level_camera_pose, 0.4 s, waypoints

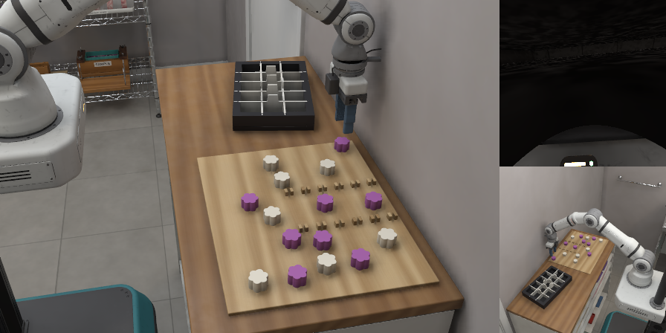R 200 643 1085, 0 100 0, 18 0 -98, 46. Base. Camera 723, -1 57 82, 100 1 0
R550661521500600500518500402046 B500500500

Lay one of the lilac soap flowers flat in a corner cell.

R550671521
